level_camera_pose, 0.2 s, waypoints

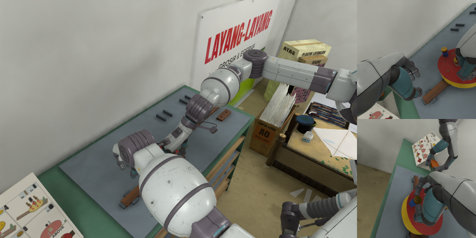R 30 728 627, 0 100 0, -84 0 -54, 11, tips 16 35 133, 34 79 136, 9 55 83. L -135 676 531, 1 100 -1, 64 -1 -77, 34, tips 21 -31 153, 34 -85 154, 9 -86 154. Base. Camera 1677, 4 63 78, 100 -7 0
R508682407500600500416500446011t500500500i500500500m500500500 L466669383501600499564499423034t500500500i500500500m500500500 B500500500

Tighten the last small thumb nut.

R508682407500600500416500446004t492506499i506494500m500500501
